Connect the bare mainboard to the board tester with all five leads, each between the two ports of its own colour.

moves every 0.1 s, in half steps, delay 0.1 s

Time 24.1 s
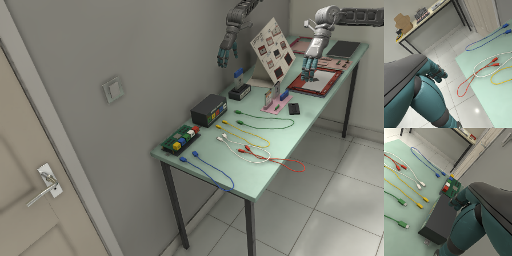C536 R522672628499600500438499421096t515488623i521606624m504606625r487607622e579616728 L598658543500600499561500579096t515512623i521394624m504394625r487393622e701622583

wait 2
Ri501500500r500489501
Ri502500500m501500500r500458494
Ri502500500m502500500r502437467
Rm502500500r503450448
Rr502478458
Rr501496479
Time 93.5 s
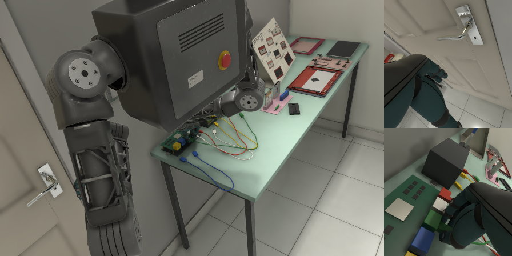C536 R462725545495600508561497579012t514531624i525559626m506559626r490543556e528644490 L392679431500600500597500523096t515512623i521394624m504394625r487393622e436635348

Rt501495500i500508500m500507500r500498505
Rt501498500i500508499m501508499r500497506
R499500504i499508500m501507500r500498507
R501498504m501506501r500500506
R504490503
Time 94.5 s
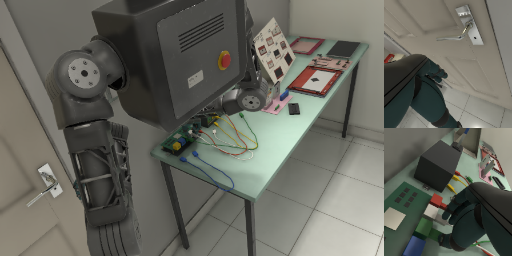C536 R465718546495600507568498574025t515528624i523568625m507567625r490540566e530643489 L392679431500600500597500523096t515512623i521394624m504394625r487393622e436635348

R530500519498536500500
R529500520498536500500
R529500520498536500500e483504508
R529500520498538500500e487502518
R531498523500538500500e492498525
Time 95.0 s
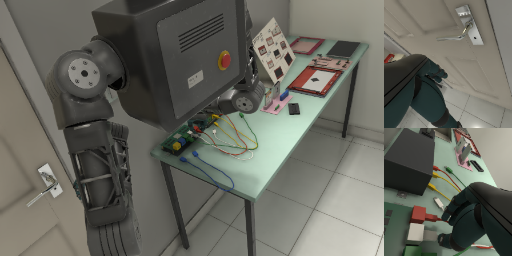C536 R473718551497600507588499547023t515528624i523566625m507566625r490540566e526644488 L392679431500600500597500523096t515512623i521394624m504394625r487393622e436635348

R531498523498536500500e489498521
R529500520498536500500
R530502519498536500500
R530500519498536500500
R531500521498534500500
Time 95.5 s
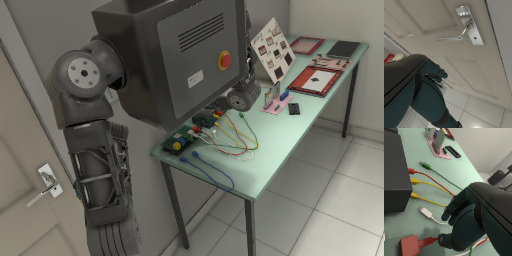C536 R481718556499600506599500515023t515528624i523566625m507566625r490540566e522644492 L392679431500600500597500523096t515512623i521394624m504394625r487393622e437634348

R529504522498532500500
R528510518498526500500
R522516513500516500500
R519518511
R511512508
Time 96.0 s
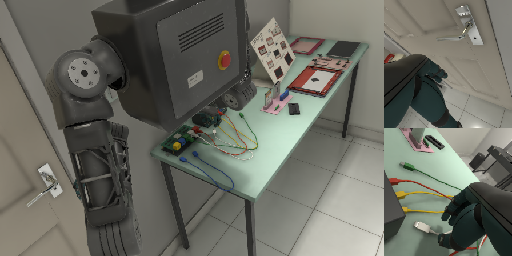C536 R488721561500600505600500492023t515528624i523566625m507566625r490540566e518645495 L392679431500600500597500523096t515512623i521394624m504394625r487393622e436634348

hold
hold
hold
R503508507500496500500t500497500i500502500m500503500
R504516515500490500500
R505526521500488500500i500502500
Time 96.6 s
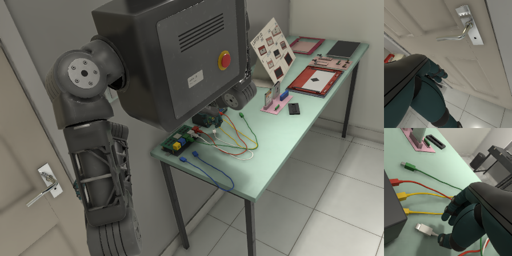C536 R490722562500600505600500493024t515527624i523566625m507566625r490540566e519644496 L392679431500600500597500523096t515512623i521394624m504394625r487393622e436634348

R505532523500488500500
R506534517500490500500
R503534507
R500530500
R498524498
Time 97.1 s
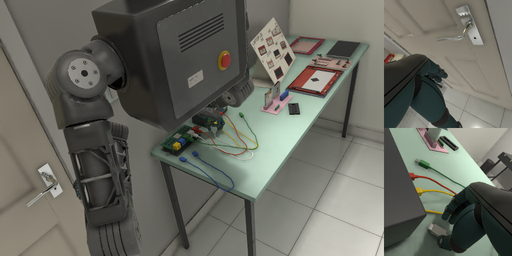C536 R491731567500600505600500502028t515525624i523568625m507569625r490540566e516644500 L392679431500600500597500523096t515512623i521394624m504394625r487393622e436634348

R500514500
hold
hold
hold
R500504500t500505500i500495500m500495500
